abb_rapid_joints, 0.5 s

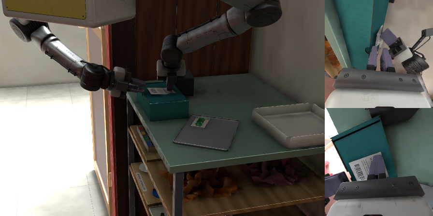R joints 70 29 -119 110 23 -51 -102, 430 -59 86, 41 28 -87, 57 -82 0, 0. L joints 40 34 -109 110 -58 -48 16, 346 10 91, 68 -69 -26, 19 -19 96, 12. Torso joints 477. Base. Camera -815 -748 563, 80 46 -37, 50 -86 1
T_ROB_R: MoveAbsJ [69.7,28.5,-119.2,109.7,23.3,-51.3,-101.8], vmax, fine, tool0;
T_ROB_R: g_MoveTo 0.0;
T_ROB_L: MoveAbsJ [40.5,34.4,-109.3,110.1,-58.2,-48.0,15.5], vmax, fine, tool0;
T_ROB_L: g_MoveTo 12.4;
Set_torso [477.4];
Set_base [0.0,0.0,0.0];

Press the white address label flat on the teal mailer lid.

T_ROB_R: MoveAbsJ [69.3,28.4,-119.2,109.2,22.8,-51.1,-101.7], vmax, fine, tool0;
T_ROB_R: g_MoveTo 0.1;
T_ROB_L: MoveAbsJ [37.5,33.8,-110.3,104.3,-65.0,-48.1,21.8], vmax, fine, tool0;
Set_base [-0.2,-0.1,0.0];
